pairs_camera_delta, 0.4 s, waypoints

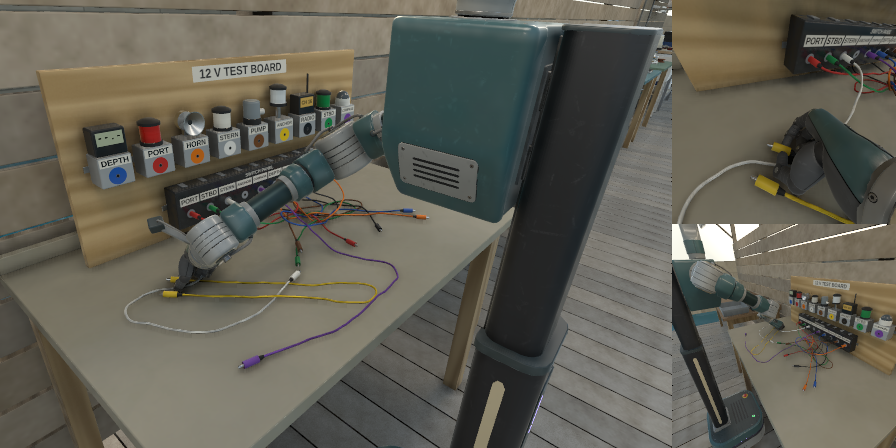R -339 130 935, -49 79 36, -8 -46 89, 1, tips 18 34 106, 19 56 108, 7 45 63, -10 42 56, -22 41 51. Base. Camera 557, 5 -89 -46

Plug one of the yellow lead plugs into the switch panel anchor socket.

position x=+2 y=-22 z=-10 rotation rx=+0.0 ry=+0.1 rz=+0.0 grip=-1 thumb thumb_x=+4 thumb_y=+27 thumb_z=-18 index index_x=+6 index_y=-25 index_z=-19 middle middle_x=+0 middle_y=+0 middle_z=-1 ring ring_x=+0 ring_y=+2 ring_z=-1 little little_x=+0 little_y=+1 little_z=+0 | base forward=+0 left=+0 turn_left=+0.0
